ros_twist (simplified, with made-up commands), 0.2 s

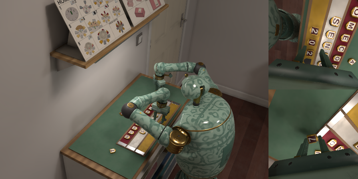R 537 -287 59, 0 -1 -100, -87 50 0, 34. L 357 -5 69, 0 12 -99, 100 10 1, 46. Base. Camera -316 1269 1407, 45 -65 -61, -81 -59 3

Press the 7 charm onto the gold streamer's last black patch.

right_twist: {linear: {x: -0.157, y: 0.183, z: 0.005}, angular: {x: 0.01, y: 0.01, z: 0.54}}
right_gripper: {position: 0.024}
left_twist: {linear: {x: 0.037, y: 0.199, z: 0.010}, angular: {x: -0.23, y: -0.01, z: 0.00}}
left_gripper: {position: 0.046}
cmd_vel: {linear: {x: 0.000, y: 0.000}, angular: {z: 0.00}}
